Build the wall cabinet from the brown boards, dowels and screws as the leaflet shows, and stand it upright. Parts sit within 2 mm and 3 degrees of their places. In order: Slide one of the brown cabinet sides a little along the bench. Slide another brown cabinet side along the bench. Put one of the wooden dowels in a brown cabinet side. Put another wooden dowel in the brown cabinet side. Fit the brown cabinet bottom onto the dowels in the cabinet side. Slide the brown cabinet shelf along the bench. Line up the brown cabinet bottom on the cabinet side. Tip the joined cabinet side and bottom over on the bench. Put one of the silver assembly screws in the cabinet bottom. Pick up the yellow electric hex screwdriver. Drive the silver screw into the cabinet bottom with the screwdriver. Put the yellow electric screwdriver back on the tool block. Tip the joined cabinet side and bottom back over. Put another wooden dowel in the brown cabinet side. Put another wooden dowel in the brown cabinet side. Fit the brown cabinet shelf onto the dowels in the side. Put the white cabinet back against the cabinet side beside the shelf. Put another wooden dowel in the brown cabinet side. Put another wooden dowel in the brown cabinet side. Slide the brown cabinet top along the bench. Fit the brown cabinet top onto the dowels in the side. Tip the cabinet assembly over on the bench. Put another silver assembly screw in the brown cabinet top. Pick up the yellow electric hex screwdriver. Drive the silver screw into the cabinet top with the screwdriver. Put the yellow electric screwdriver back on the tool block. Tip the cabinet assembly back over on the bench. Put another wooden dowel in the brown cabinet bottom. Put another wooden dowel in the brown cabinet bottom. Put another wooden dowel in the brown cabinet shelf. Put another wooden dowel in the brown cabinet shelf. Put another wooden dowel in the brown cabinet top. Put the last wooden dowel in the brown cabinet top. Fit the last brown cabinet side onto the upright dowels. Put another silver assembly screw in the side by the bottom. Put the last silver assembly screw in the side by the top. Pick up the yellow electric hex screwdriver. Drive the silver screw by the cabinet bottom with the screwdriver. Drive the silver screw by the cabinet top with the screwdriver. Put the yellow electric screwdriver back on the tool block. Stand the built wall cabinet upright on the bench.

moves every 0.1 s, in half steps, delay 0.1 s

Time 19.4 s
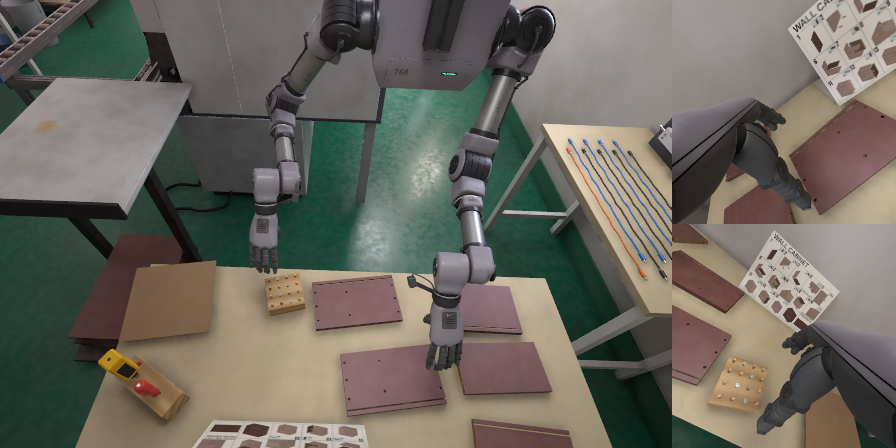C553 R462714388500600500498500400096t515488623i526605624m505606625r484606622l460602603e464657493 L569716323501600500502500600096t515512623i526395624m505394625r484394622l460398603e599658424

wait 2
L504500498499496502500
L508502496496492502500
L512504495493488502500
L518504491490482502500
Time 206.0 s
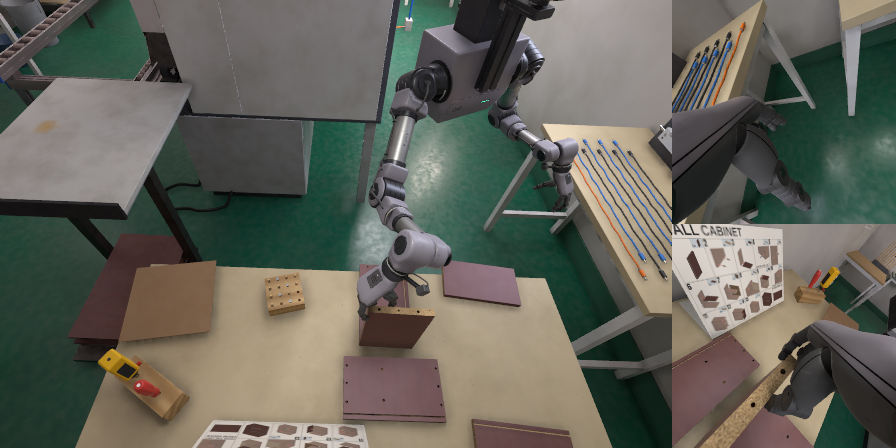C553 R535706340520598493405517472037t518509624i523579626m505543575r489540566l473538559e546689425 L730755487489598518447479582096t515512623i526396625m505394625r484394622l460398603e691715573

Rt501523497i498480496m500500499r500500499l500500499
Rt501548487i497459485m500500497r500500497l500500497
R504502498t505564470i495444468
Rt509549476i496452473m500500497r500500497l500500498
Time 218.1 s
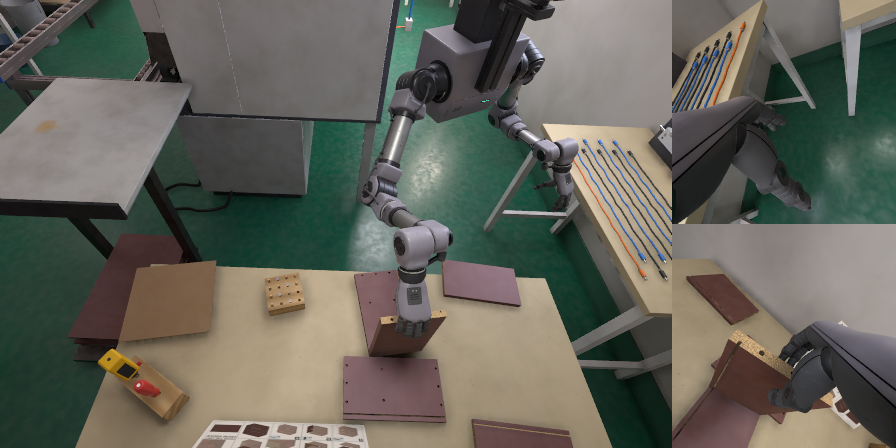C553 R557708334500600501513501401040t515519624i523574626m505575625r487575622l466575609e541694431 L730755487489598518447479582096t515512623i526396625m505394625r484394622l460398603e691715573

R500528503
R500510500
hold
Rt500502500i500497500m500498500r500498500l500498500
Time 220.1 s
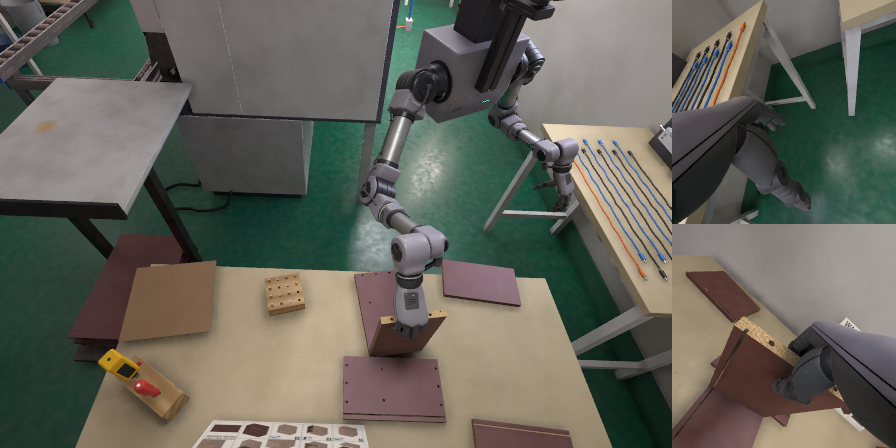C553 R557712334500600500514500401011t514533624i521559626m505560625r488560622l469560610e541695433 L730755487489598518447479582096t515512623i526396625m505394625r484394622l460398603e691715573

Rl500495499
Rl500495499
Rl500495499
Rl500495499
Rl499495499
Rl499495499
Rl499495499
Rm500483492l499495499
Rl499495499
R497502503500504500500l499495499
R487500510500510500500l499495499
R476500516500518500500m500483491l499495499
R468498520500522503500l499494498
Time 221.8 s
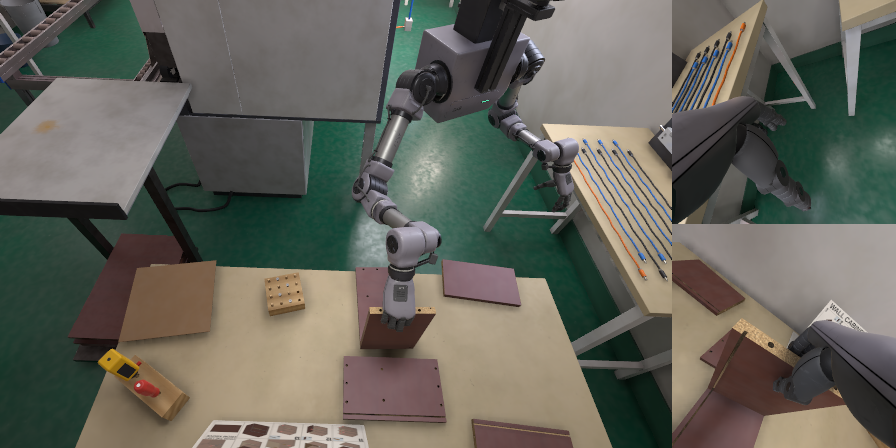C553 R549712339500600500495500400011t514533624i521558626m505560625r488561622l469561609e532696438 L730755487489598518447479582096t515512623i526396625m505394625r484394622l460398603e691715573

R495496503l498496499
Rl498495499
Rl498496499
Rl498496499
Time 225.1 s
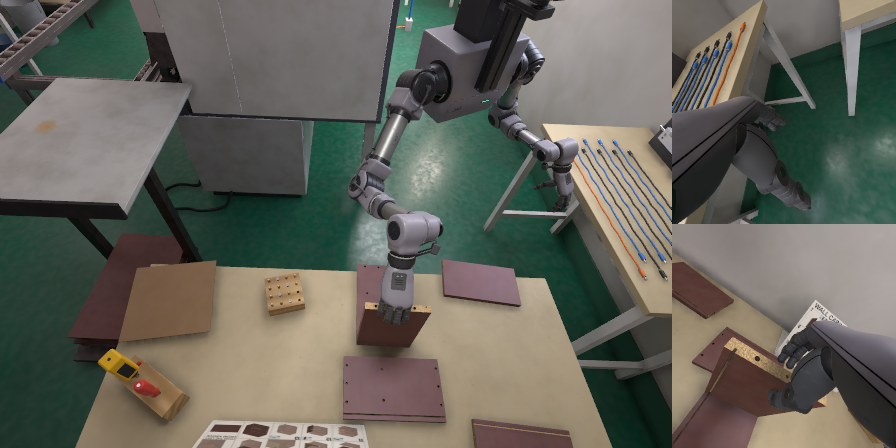C553 R548700340500600499490499400041t515519624i523575625m505574625r487575622l466575609e532691434 L730755487489598518447479582096t515512623i526396625m505394625r484394622l460398603e691715573

R500474500
R500492500
hold
hold
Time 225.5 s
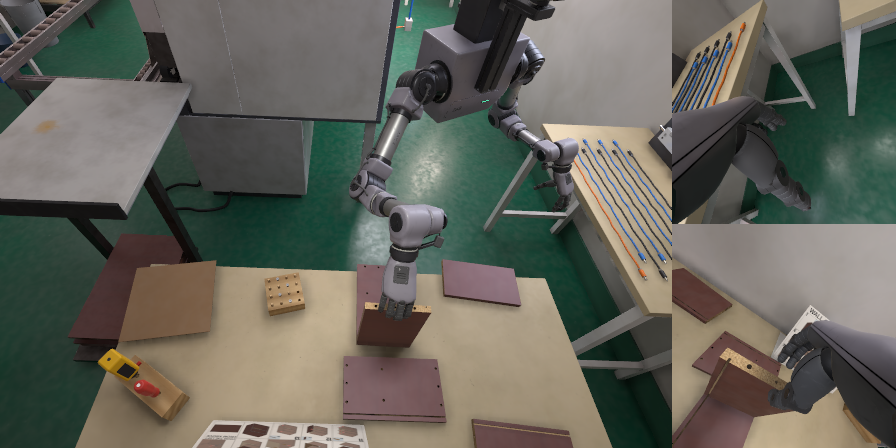C553 R548695340500600499490499400041t515519624i523575625m505574625r487575622l466575609e532690432 L730755487489598518447479582096t515512623i526396625m505394625r484394622l460398603e691715573

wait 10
Ri500501501m500499500
Rt500493502i501508502m500491497r500495498l500499500
Rt500482502i502519502m500478480r502480486l503485497
Rt500474499i502525499m500472461r502469467l507467481
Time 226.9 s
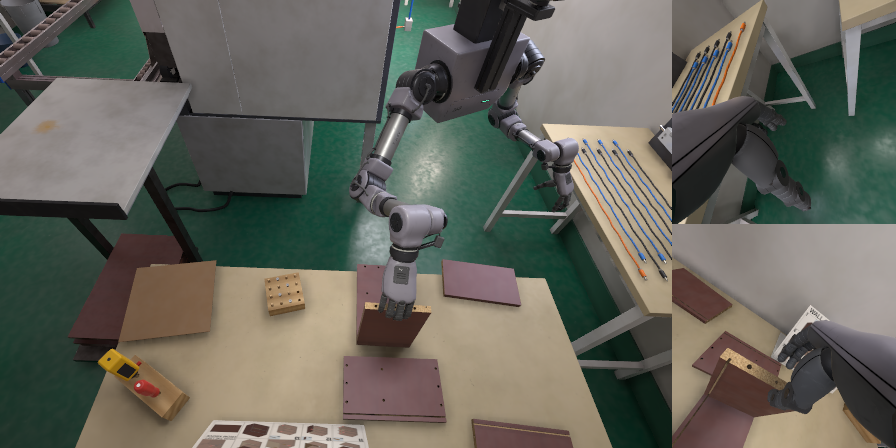C553 R548695340500600499490499400045t515514625i524581627m505568623r487571620l466574609e532690432 L730755487489598518447479582096t515512623i526396625m505394625r484394622l460398603e691715573

Rt501477497i502520497m500481457r501474454l506467463
Rr500487465l503481458
Rl500496473
Rm500500497r500499493l500500490
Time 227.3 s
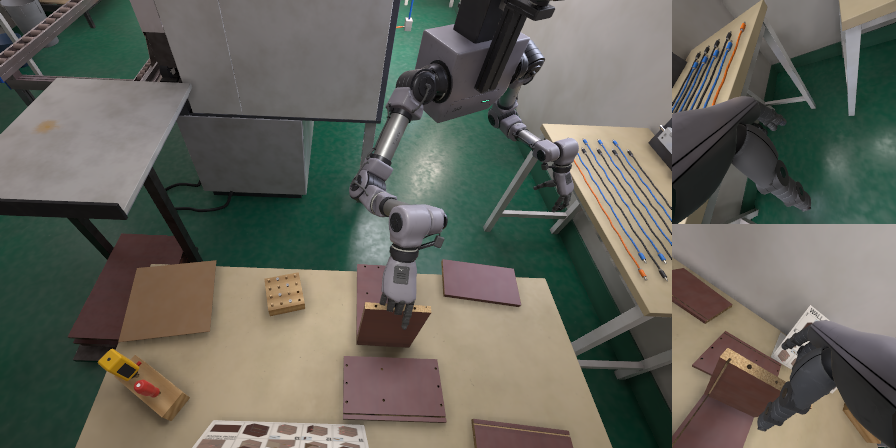C553 R548695340500600499490499400070t515488623i526604625m505543576r489540572l473537567e532690432 L730755487489598518447479582096t515512623i526396625m505394625r484394622l460398603e691715573

Rr500501495l500500496
Rm500500499
R490500499t500502501i500498501
R462498502501498498500t499506501i499494501
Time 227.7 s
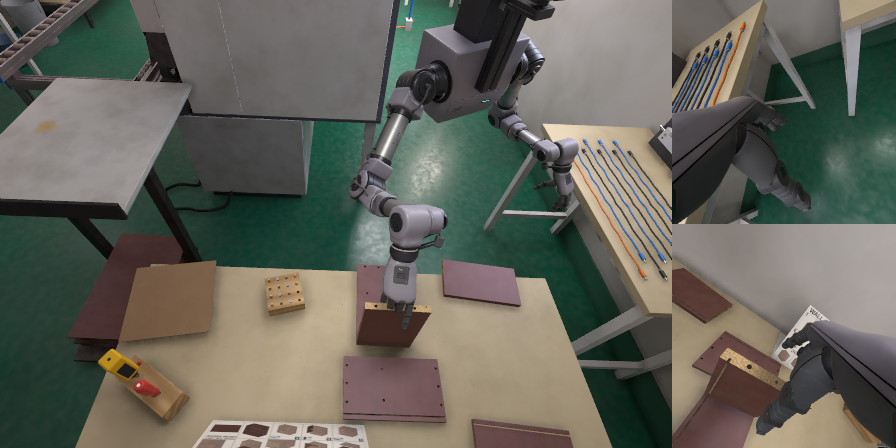C553 R548695340500600499490499400071t515487623i526605625m505543575r489540566l473537560e531689432 L730755487489598518447479582096t515512623i526396625m505394625r484394622l460398603e691715573

R435498503500494500500t499509501i499491501
R421498504500492500500t500511501i499491500
R432498503500494500500t500511501i499491500
R462498502i499491500
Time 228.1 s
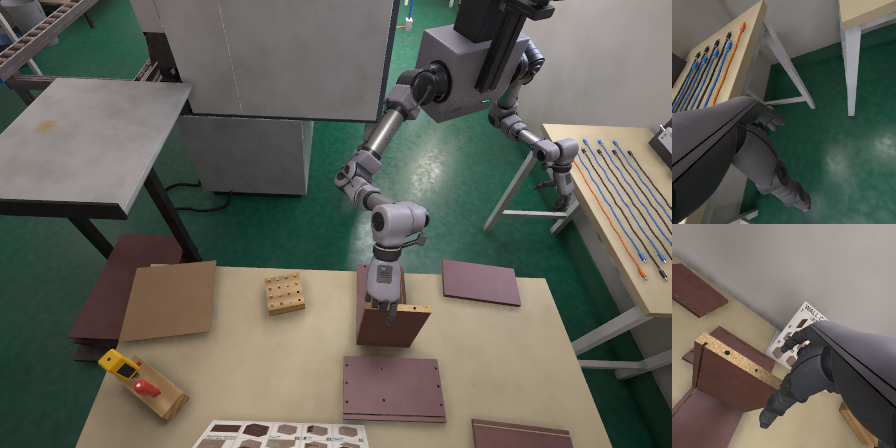C553 R534695341499600500494500400056t515498625i525593626m505543574r489540566l473537560e514680438 L730755487488598518447479582096t515512623i526396625m505394625r484394622l460398603e691715573

Ri499490500
Rt500502498i499489500
R500500500t500505499i499489500
Rt500508500i499489500
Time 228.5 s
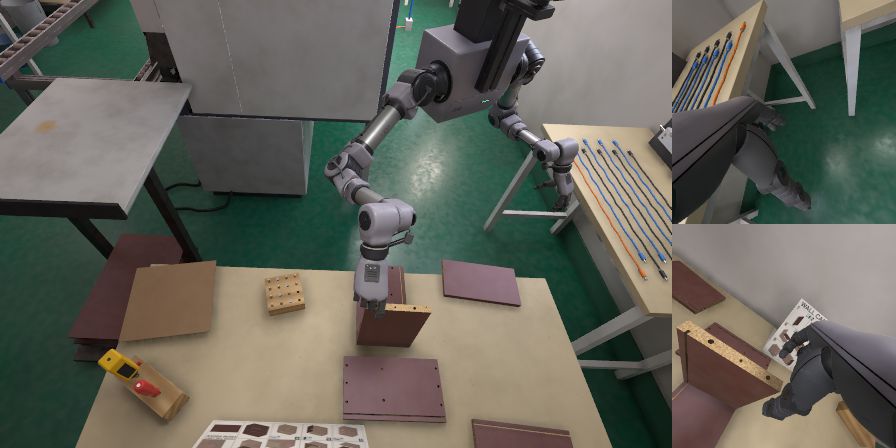C553 R531694341500600500495500400042t515505625i523580626m505543574r489540566l473537560e513679439 L730755487489598518447479582096t515512623i526396625m505394625r484394622l460398603e691715573

Rt500510500i500495500
Rt500510500i500497500
Rt500509500
Rt500503499i499492498r500500499
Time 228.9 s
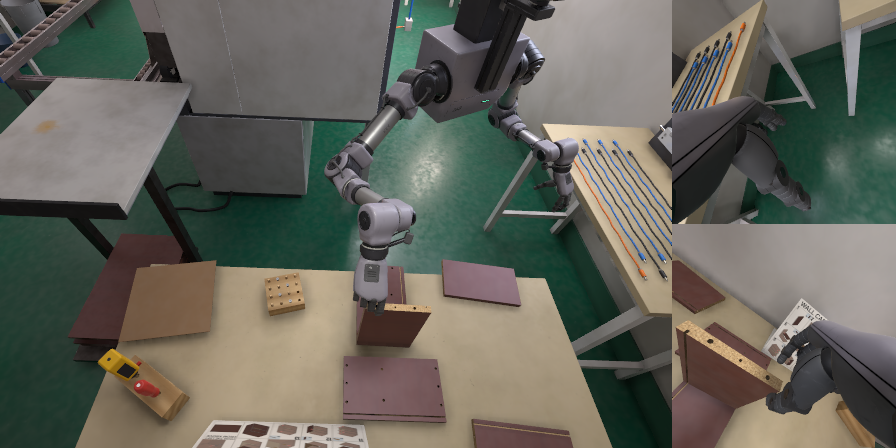C553 R531694341500600500495500400026t515517625i523573626m505543574r489540566l473537560e513679439 L730755487489598518447479582096t515512623i526396625m505394625r484394622l460398603e691715573

Rt501520496i498476493m500500497r500500497l500500498
Rt500501500i500501500m500501500r500499500l500501500
Rt500502500i500505501m500500501r500500501
Rt499493501i501514503l500500501
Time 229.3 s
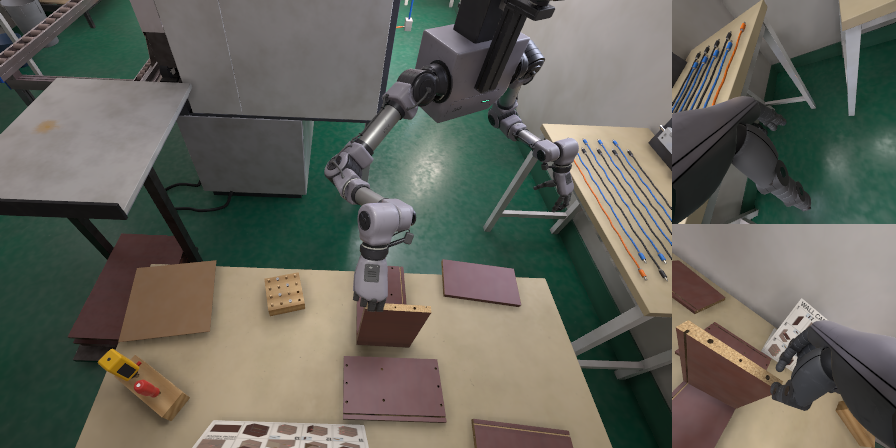C553 R531694341500600500495500400012t515526623i522563624m505544573r489540565l473538559e513679439 L730755487489598518447479582096t515512623i526396625m505394625r484394622l460398603e691715573

hold
Rt500497501
hold
hold
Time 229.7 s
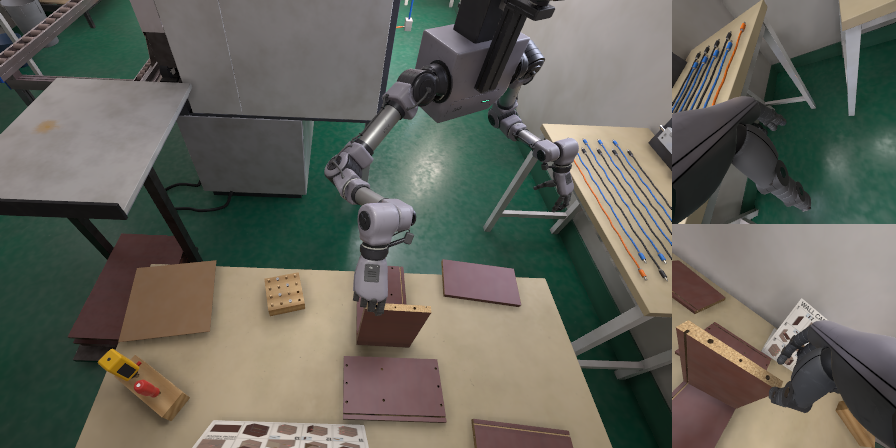C553 R531694341500600500495500400021t515521625i523572625m505543574r489540566l473537560e513679439 L730755487489598518447479582096t515512623i526396625m505394625r484394622l460398603e691715573

hold
R500522500
R500544500
R502556501501498498500
R502550501
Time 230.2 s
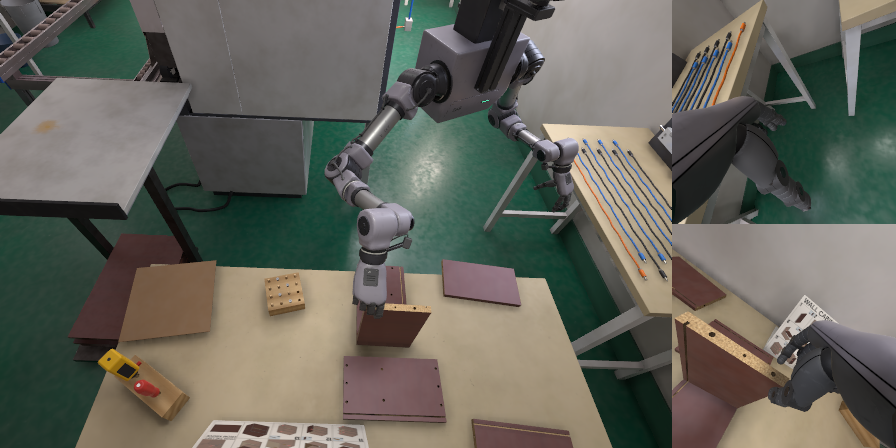C553 R531702341500600500496500400021t515521625i523572625m505543574r489540566l473537560e513681441 L730755487489598518447479582096t515512623i526396625m505394625r484394622l460398603e691715573

R501530498
hold
R500500500
Rt500503500i500499500
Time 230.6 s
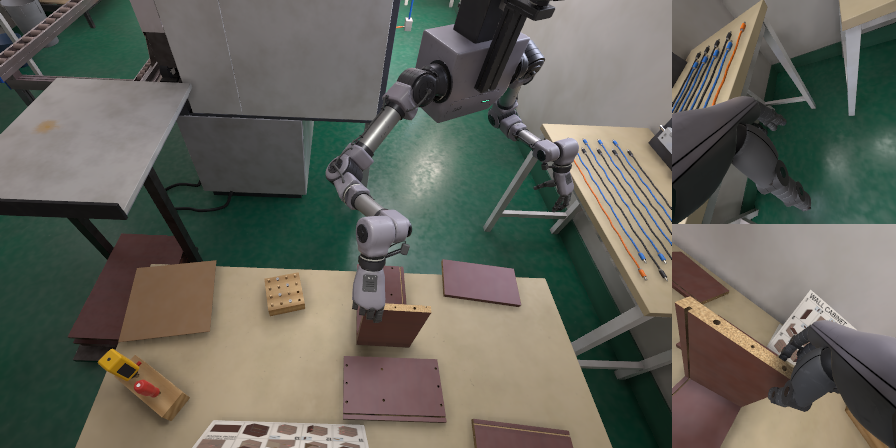C553 R532706341500600500496500400021t515521625i523572625m505543574r489540566l473537560e514683441 L730755487489598518447479582096t515512623i526396625m505394625r484394622l460398603e691715573

Rt500507500i500496500
Ri500496500
Rt500506500i500495500
Rt500505500i500495500
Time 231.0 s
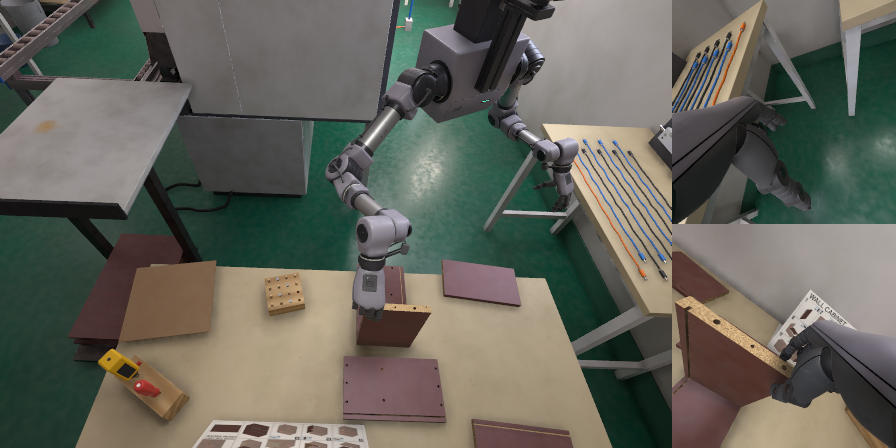C553 R532706341500600500496500400012t515528625i522567625m505543574r489540566l473537560e513683442 L730755487489598518447479582096t515512623i526396625m505394625r484394622l460398603e691715573

Rt500505500i500495500
Rt500505500i500495500
Rt500503500i500495500
Rt500502499i500499500
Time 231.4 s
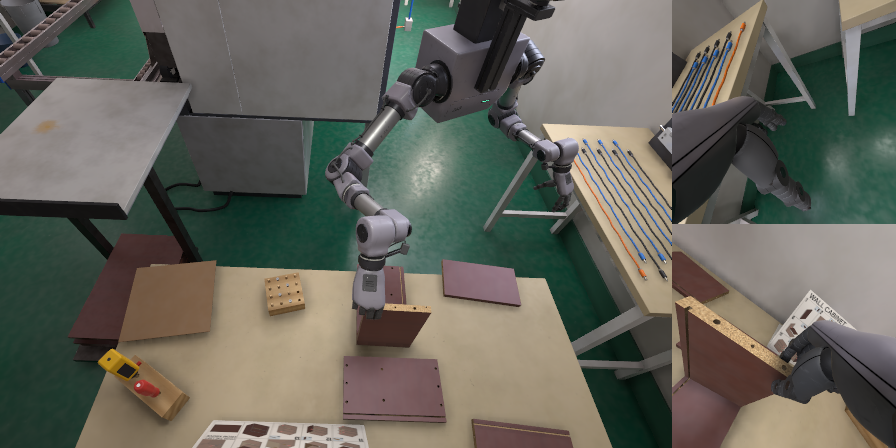C553 R531706341500600500496500400006t515532625i522562626m505543574r489540566l473537560e513683442 L730755487489598518447479582096t515512623i526396625m505394625r484394622l460398603e691715573

Rt501512496i499490496m500500498r500500499l500500499
Rt502522492i498481492m500500497r500500497l500500497
Rt503529488i498474488m500500497
Rm500500497r500500497l500500497
Rm500500497r500500497l500500498
Rm500500497l500500498
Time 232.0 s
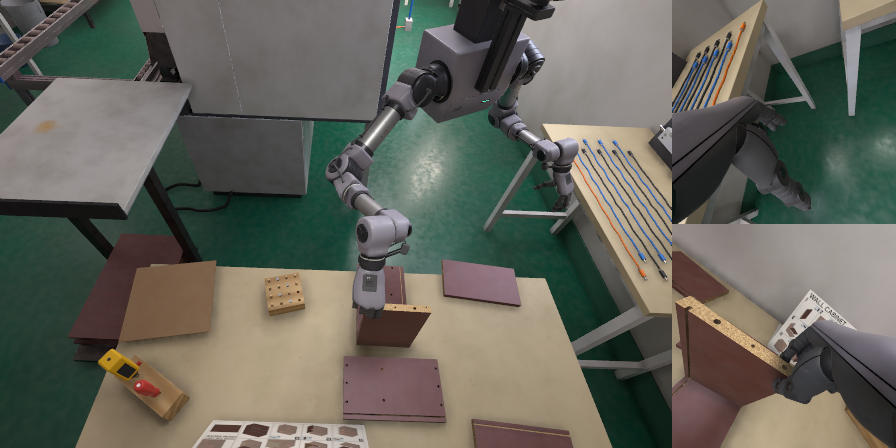C553 R532706341500600500496500400003t514534624i522561625m505544570r489540562l473537556e513683442 L730755487489598518447479582096t515512623i526396625m505394625r484394622l460398603e691715573

Rm500500497r500500497l500500498
hold
Ri498474488m500500497r500501497l500501498
hold
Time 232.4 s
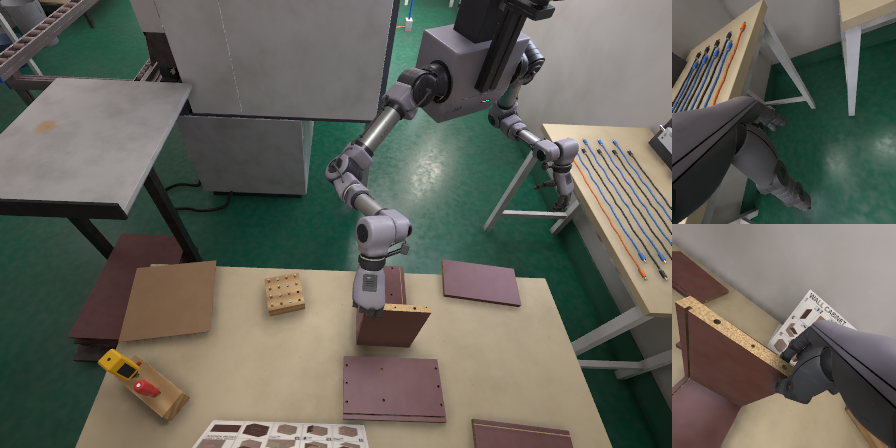C553 R532706341500600500495500400003t514534624i522561625m505544567r489540559l473538554e513683442 L730755487489598518447479582096t515512623i526396625m505394625r484394622l460398603e691715573

Rm500500497r500501498l500501498
hold
hold
Rm500501499r500501499l500501499
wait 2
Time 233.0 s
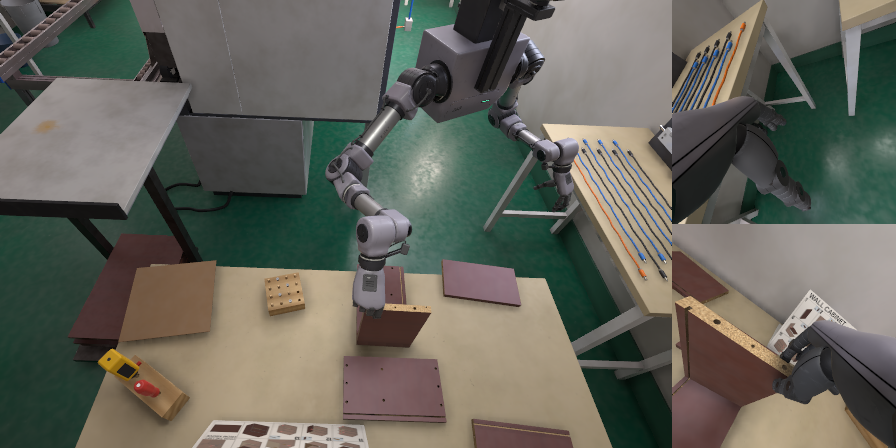C553 R532706341500600500495500400003t514534624i522561625m505545563r488543556l472540551e513683442 L730755487489598518447479582096t515512623i526396625m505394625r484394622l460398603e691715573

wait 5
R507496498
R514492499
R525486498
R537480497
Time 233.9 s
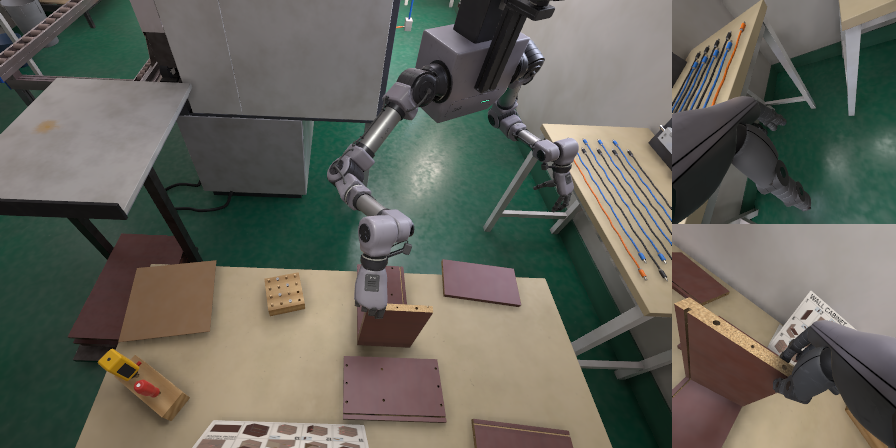C553 R534705341500600500495500400003t514534624i522561625m505545563r488543556l472540551e516685440 L730755487489598518447479582096t515512623i526396625m505394625r484394622l460398603e691715573

R552474497
R565472497
R574470496t505526489i498473487l500501500
R581470497
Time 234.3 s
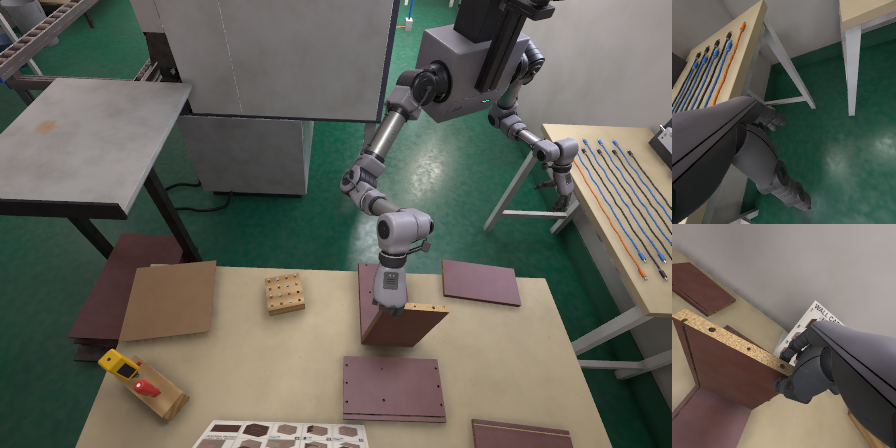C553 R547700340500600500495500400003t513535624i522561625m505545563r488543556l472540551e530690434 L730755487489598518447479582096t515512623i526396625m505394625r484394622l460398603e691715573

R582476496
R582482496
R576488496
R572490495t509526489
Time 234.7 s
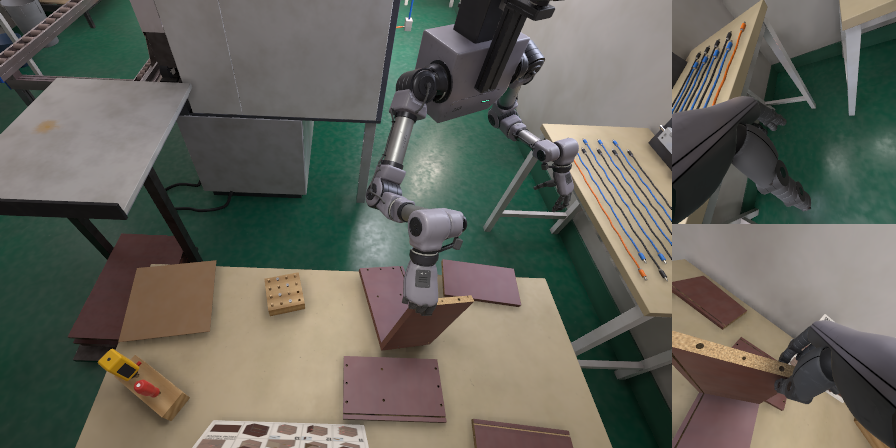C553 R565697340500600500496500400002t511535624i522560625m505545563r488543556l472540551e550695429 L730755487489598518447479582096t515512623i526396625m505394625r484394622l460398603e691715573

R564494496
R549496497
R527496499
hold
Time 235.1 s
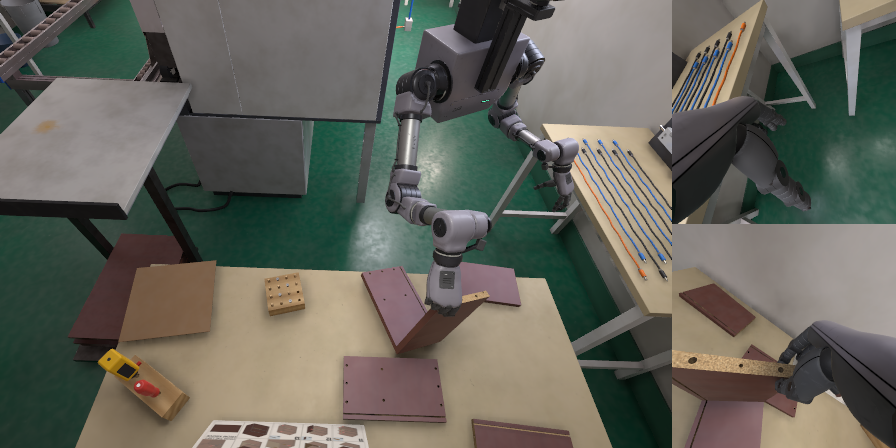C553 R575697339500600500496500400002t511535624i522560625m505545563r488543556l472540551e562696428 L730755487489598518447479582096t515512623i526396625m505394625r484394622l460398603e691715573

hold
Rt511526489
hold
hold
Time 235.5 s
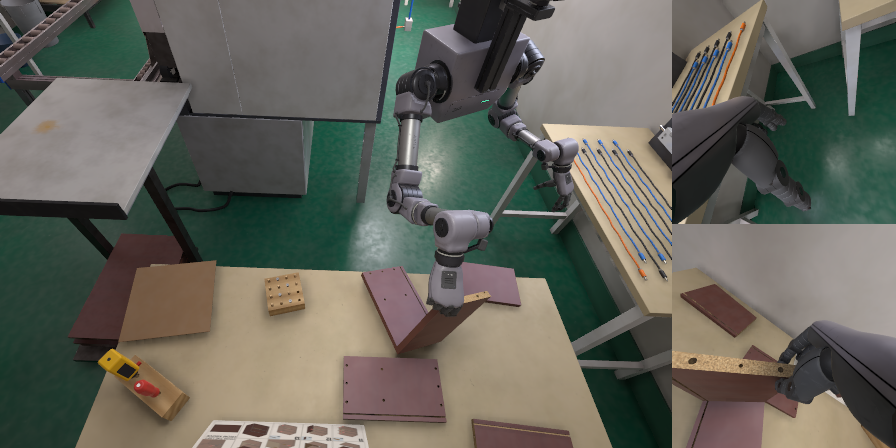C553 R575697339500600500496500400002t511535624i522560625m505545563r488543556l472540551e562696428 L730755487489598518447479582096t515512623i526396625m505394625r484394622l460398603e691715573

hold
hold
hold
Rt512527489i498474487
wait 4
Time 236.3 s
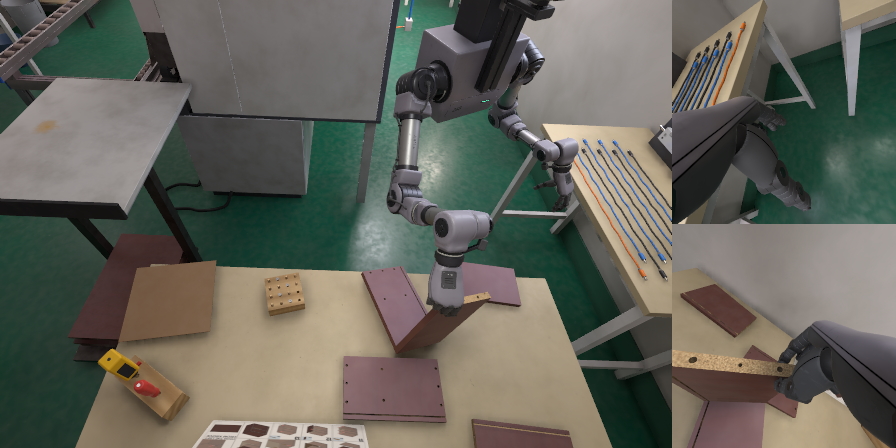C553 R575697339500600500496500400002t513535624i522560625m505545563r488543556l472540551e561696428 L730755487489598518447479582096t515512623i526396625m505394625r484394622l460398603e691715573

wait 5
Rt512527488
hold
hold
hold
hold
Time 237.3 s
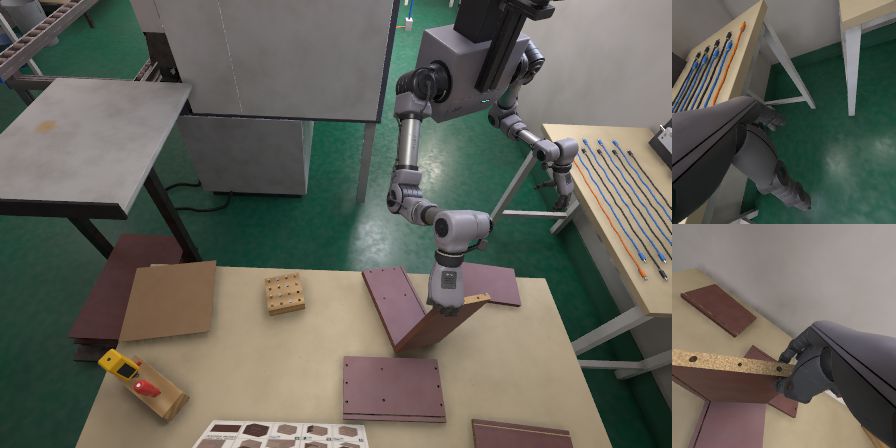C553 R575697339500600500496500400002t514535624i522560625m505545563r488543556l472540551e561696428 L730755487489598518447479582096t515512623i526396625m505394625r484394622l460398603e691715573

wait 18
Rt512527488i498473486
hold
hold
R497496497
R491496498
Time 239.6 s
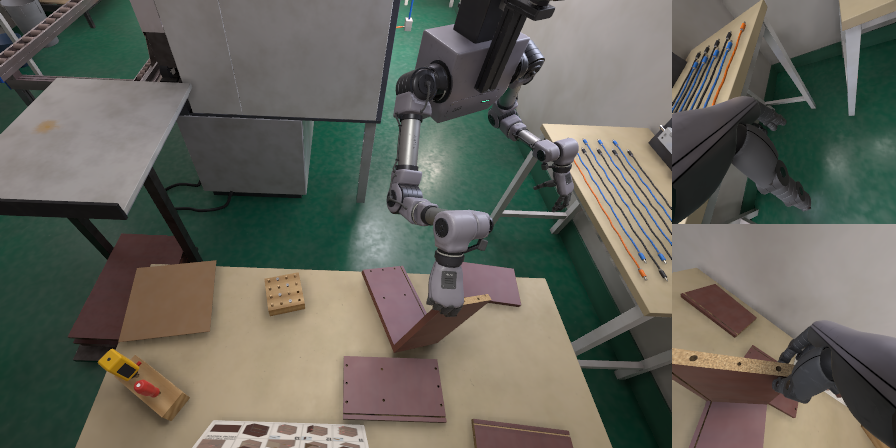C553 R575697339500600500496500400003t515534624i522560625m505545563r488543556l472540551e561696428 L730755487489598518447479582096t515512623i526396625m505394625r484394622l460398603e691715573

R483494499
R473494498
R460496498
R450496500
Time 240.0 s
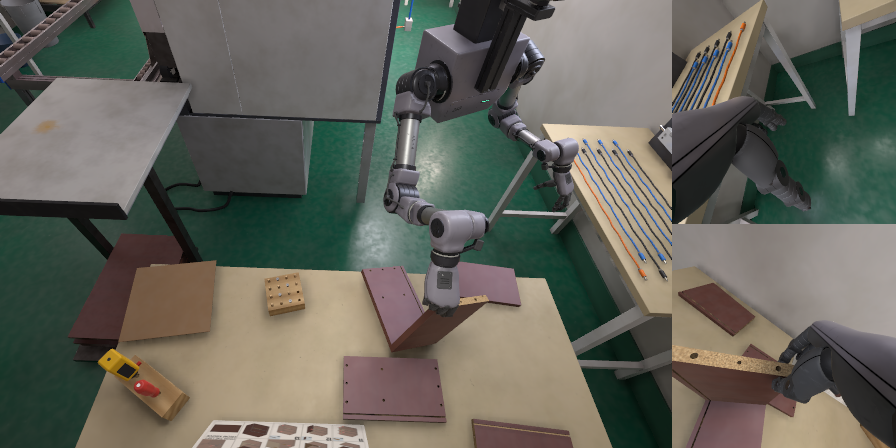C553 R571697339500600500496500400003t516534624i522560625m505545563r488543556l472540551e555695428 L730755487489598518447479582096t515512623i526396625m505394625r484394622l460398603e691715573

R445494503
R442494506
R444494508t507527488
R450494507
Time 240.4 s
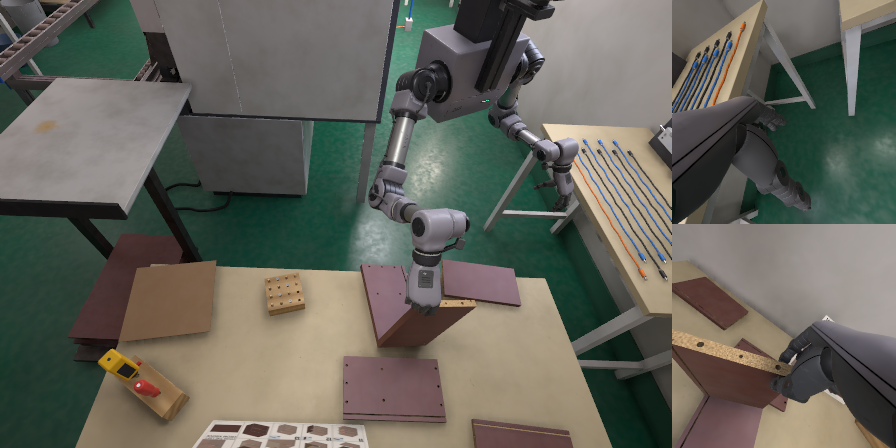C553 R559697340500600500496500400003t519534625i522560625m505545563r488543556l472540551e541693431 L730755487489598518447479582096t515512623i526396625m505394625r484394622l460398603e691715573

R458496507
R466496506
R478496505t504528488
R486496504
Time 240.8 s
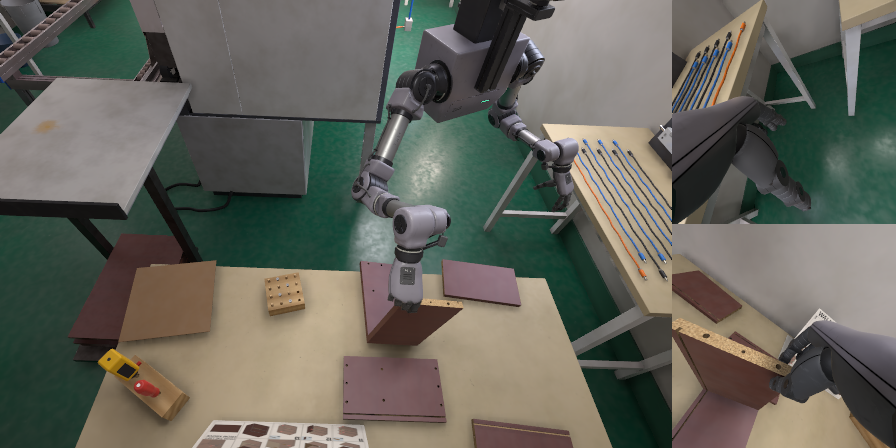C553 R551697342500600500496500400004t519534625i522560625m505545563r488543556l472540551e531691434 L730755487489598518447479582096t515512623i526396625m505394625r484394622l460398603e691715573

R493498502
R498500499
R500502500t503527488
R500502500
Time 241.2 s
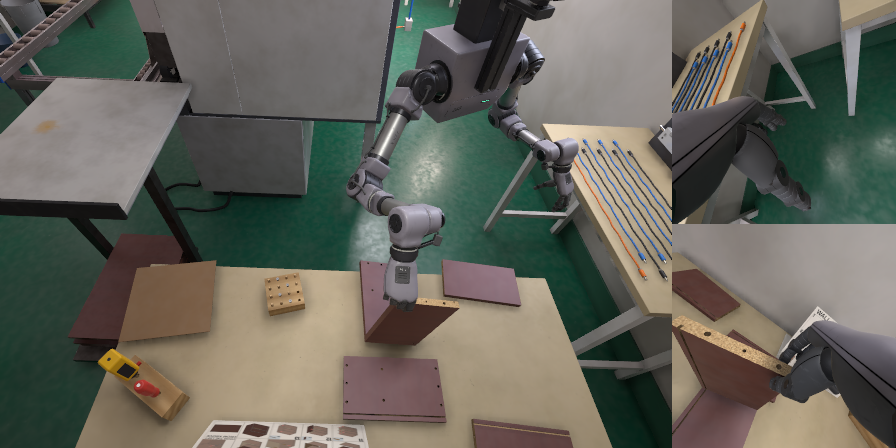C553 R549698342500600500496500400003t519534625i522560625m505545563r488543556l472540551e530691434 L730755487489598518447479582096t515512623i526396625m505394625r484394622l460398603e691715573

R500502500
hold
R500498500
hold
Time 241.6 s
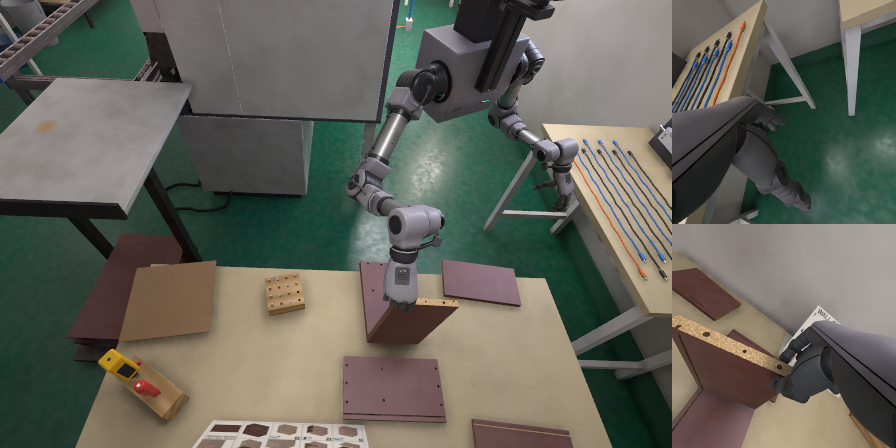C553 R550699342500600500496500400003t518534624i522560625m505545563r488543556l472540551e530691435 L730755487489598518447479582096t515512623i526396625m505394625r484394622l460398603e691715573

Rt503527489i498474487
hold
hold
hold
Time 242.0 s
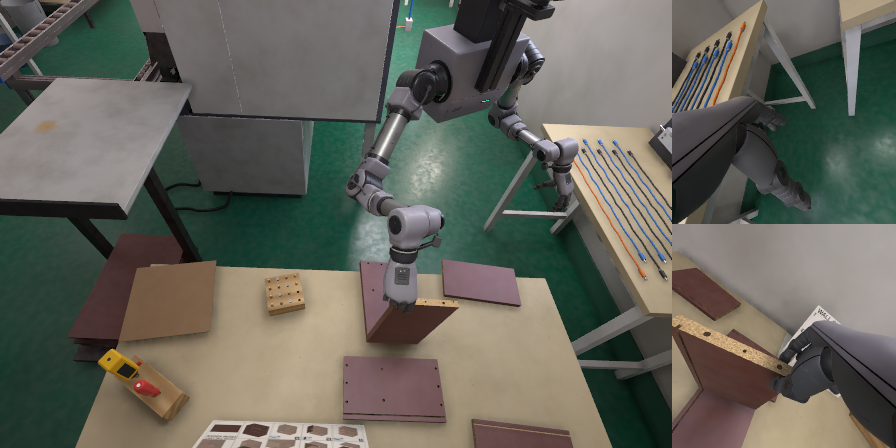C553 R549699342500600500496500400003t518534624i522560625m505545563r488543556l472540551e530691435 L730755487489598518447479582096t515512623i526396625m505394625r484394622l460398603e691715573

Rt502527489
hold
hold
hold
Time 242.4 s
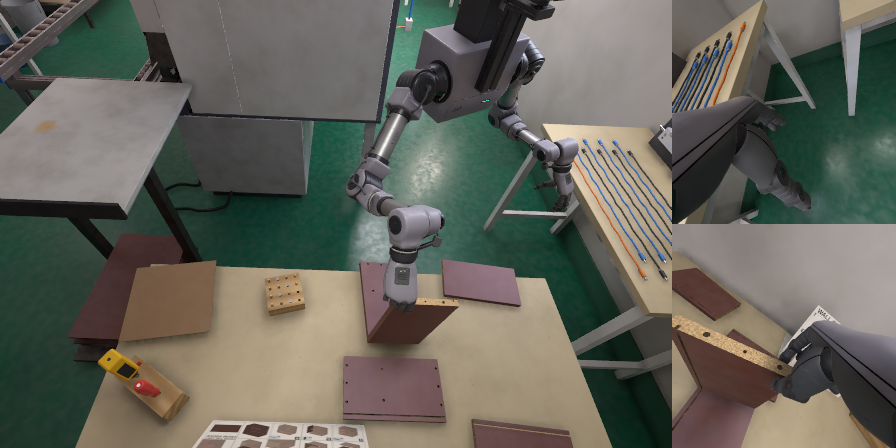C553 R549699342500600500496500400003t517534624i522560625m505545563r488543556l472540551e530691435 L730755487489598518447479582096t515512623i526396625m505394625r484394622l460398603e691715573

hold
R500496500500500500500
hold
hold
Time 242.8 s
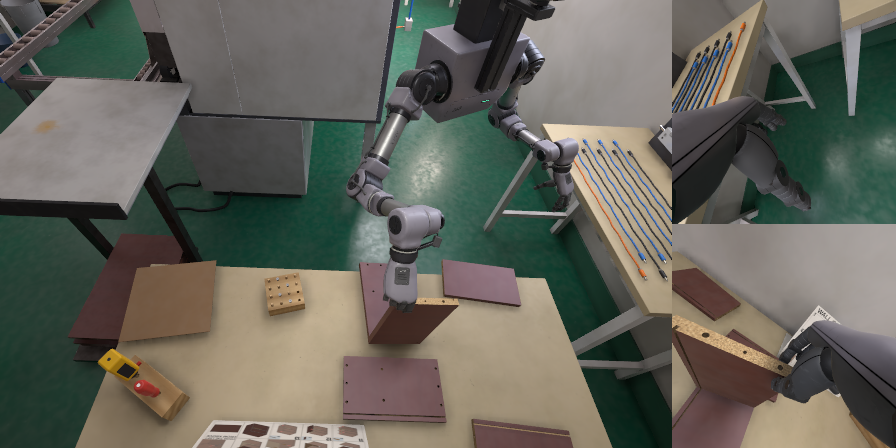C553 R549699342500600500495500400003t517534624i522560625m505545563r488543556l472540551e530691435 L730755487489598518447479582096t515512623i526396625m505394625r484394622l460398603e691715573

hold
hold
hold
Rt502527489
